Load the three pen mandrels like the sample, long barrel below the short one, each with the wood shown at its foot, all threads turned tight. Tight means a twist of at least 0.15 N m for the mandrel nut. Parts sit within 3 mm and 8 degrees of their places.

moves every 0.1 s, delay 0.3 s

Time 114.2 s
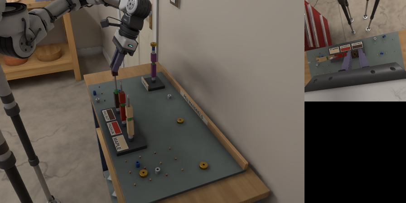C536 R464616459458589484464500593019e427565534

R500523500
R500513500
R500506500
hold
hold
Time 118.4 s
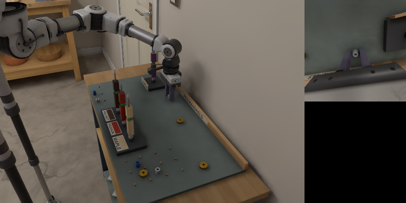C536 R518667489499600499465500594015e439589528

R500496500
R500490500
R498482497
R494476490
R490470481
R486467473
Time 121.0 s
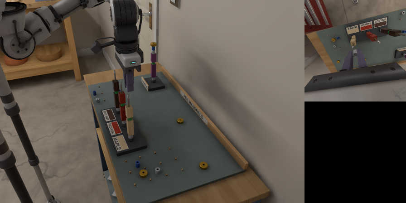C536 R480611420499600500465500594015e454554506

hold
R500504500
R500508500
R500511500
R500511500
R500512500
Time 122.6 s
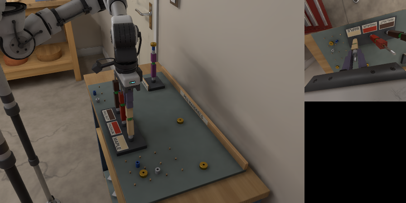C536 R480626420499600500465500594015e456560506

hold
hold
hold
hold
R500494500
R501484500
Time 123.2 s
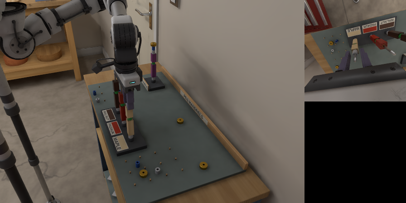C536 R480626420499600500464500593032e456560506

R502472497
R505462493
R511463484
R519473472
R524493465
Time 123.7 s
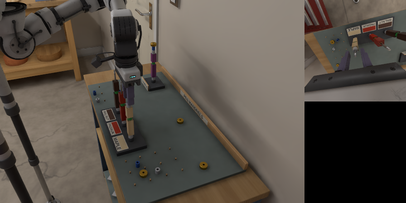C536 R480619419499600500464500593032e455557506

R526515464
R524532466
R521541470
R519545474
R517547477
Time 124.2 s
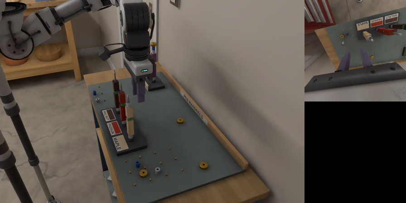C536 R490611405499600500464499593032e463554491

R514550480
R511552484
R509551487
R507549491
R504543494
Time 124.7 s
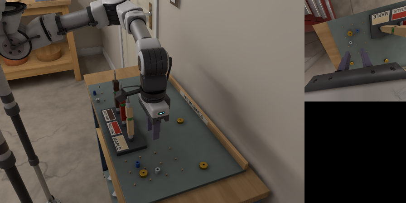C536 R500634391499600500464499593032e472567476

R502534497
R500522499
R500510500
R500502500
hold
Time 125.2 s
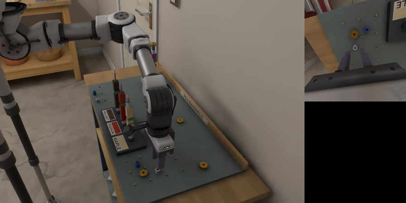C536 R503658386499600500464499593032e475580470

hold
R500508500500501500500
R500515500
R500516500
R500512500
R500508500
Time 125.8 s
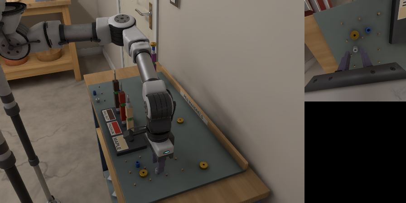C536 R503662386499600500464500593032e475582469

hold
hold
hold
R500499500501500500468
hold
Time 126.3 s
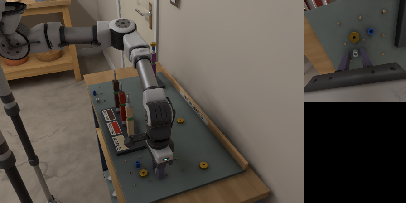C536 R503668386499600500465500594032e475585468

hold
hold
hold
hold
R500497500
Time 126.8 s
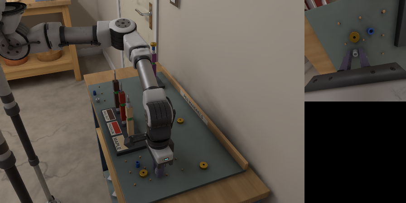C536 R503667386499600501465499594016e475584468

R500490500
R500480501
R499469502
R498459504
R495452507
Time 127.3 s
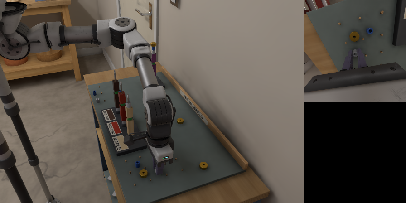C536 R503663386499600501465499594014e475582469

R492449512
R490449517
R488452521
R485455525500500501500
R482458529
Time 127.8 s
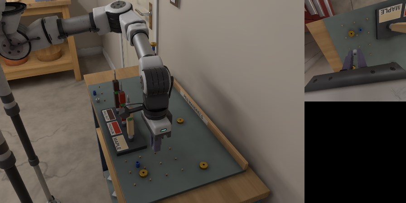C536 R500641390500600501465499594014e473571474

R480461533
R479466537
R477471540
R475476542e470485539
R474482544
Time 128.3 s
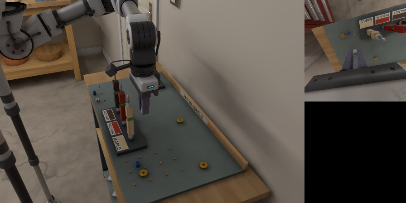C536 R490616408499600500465499594014e462556493

R474490544
R475498543
R479505537
R484509528
R490509517
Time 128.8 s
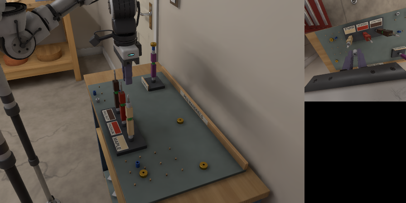C536 R478608429499600500465499594014e449552511

R496505507
hold
hold
R500500500
R500503501
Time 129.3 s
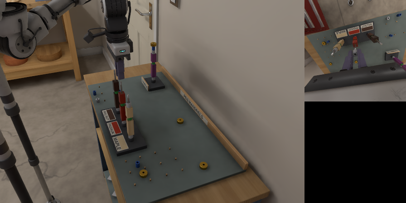C536 R472611439499600501465499594014e439555522

R500508501
R501511501
R501511500
R500511500
R500513500
R500516500
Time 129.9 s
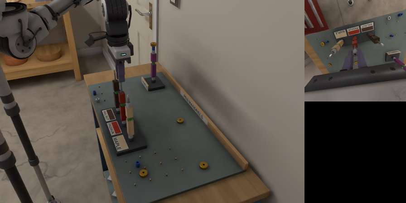C536 R472615439499600500465499594014e439557523

R500519500
R500519500
R500515500
R500509500
hold
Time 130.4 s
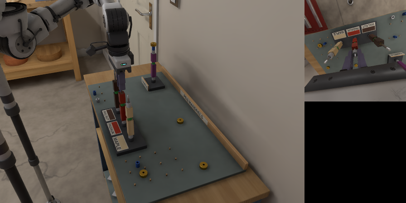C536 R472623439499600501465499594014e440560523

hold
R500501500500500500518
hold
hold
hold
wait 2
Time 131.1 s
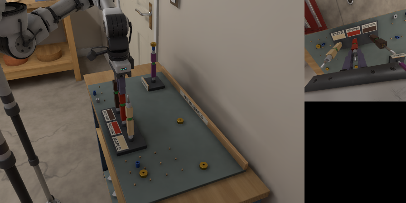C536 R472626439499600501465499594014e441561523

R500498500
R500490501
R500479501
R498468502499499502500
R496461505498498503500
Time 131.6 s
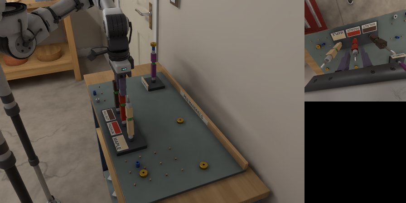C536 R472625439499600501465499594032e441562523

R491459512498497504500
R485461519498496506500
R478477528498496507500
R473497534497496507500e462510525
R472516536497496507500e459519527
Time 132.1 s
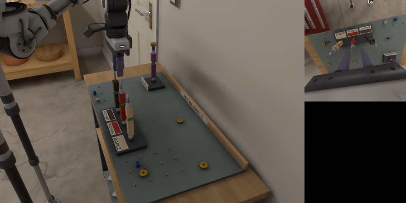C536 R470607443494600498461500592032e435556525

R473527534497496507500
R476533530497496507500
R478536527496495507500
R479539525496495508500
R481540524497496507500
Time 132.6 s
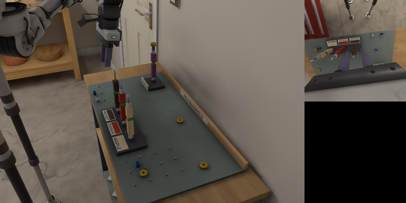C536 R456610461482598491455500589032e416563538

R482541523497496506500
R483542522496496506500e468526505
R484543520496496506500
R486544518497496506500
R489542515498497505500
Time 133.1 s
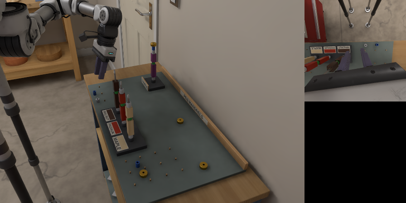C536 R445634475470593481447500585032e394582545

R491539511498497504500
R494533507
R497525504499499501500
R499514502
hold
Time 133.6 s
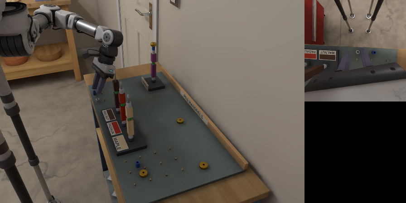C536 R439656482464590474442500581032e385594545

hold
hold
hold
R500507500
R501514500
R501516500
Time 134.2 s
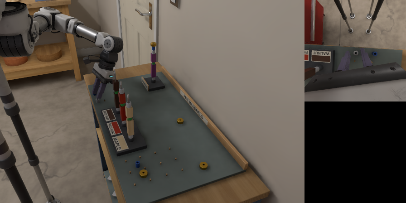C536 R439659482463589474442500581032e384596545

R500514499
R500508499
R500503500
hold
hold
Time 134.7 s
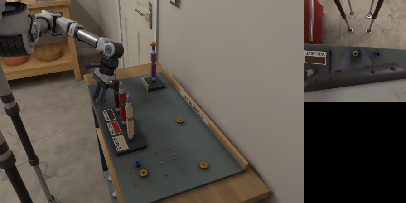C536 R439666482463589474442500581032e385599545

R500500500500500500468
hold
hold
hold
hold
hold
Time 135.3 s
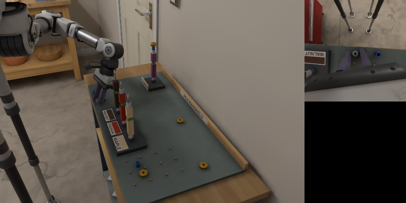C536 R439666482463589474442500581014e385599545

R500498500
R500493500
R500486500
R503477498500499500500
R506469494500497500500
R510461491500493500500
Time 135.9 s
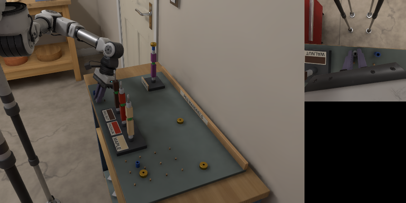C536 R439664482463589474442500581014e385597545

R513456488500490500500
R515454486500488500500
R516454484500486500500
R518455483499485500500
R520456482499485500500
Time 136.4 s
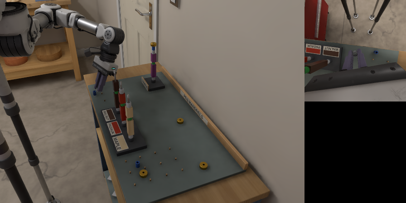C536 R444645478467590471433499574014e389588546

R521457481499486500500
R522459479500486500500
R523464478500488500500
R523471479499490500500
R521482481499493500500
